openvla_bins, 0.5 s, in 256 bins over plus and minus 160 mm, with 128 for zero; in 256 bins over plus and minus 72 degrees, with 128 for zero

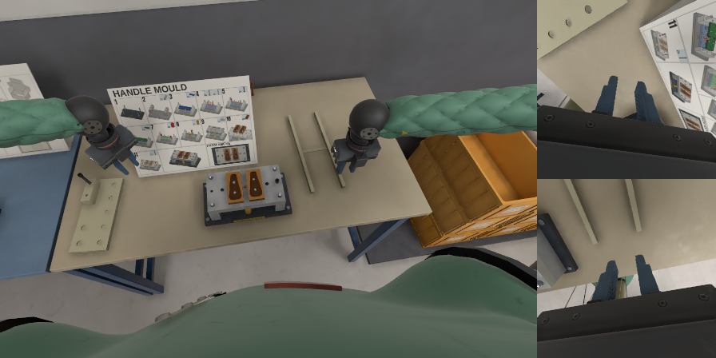R 226 -30 771, 0 49 87, 99 -13 7, 28. L -405 -37 769, 0 49 87, 58 -71 40, 27. Base. Head -9 60. Camera 1656, 0 -50 -87

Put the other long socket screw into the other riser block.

127 128 128 128 128 128 64 30 125 130 128 128 128 62 128 128 128 128 128
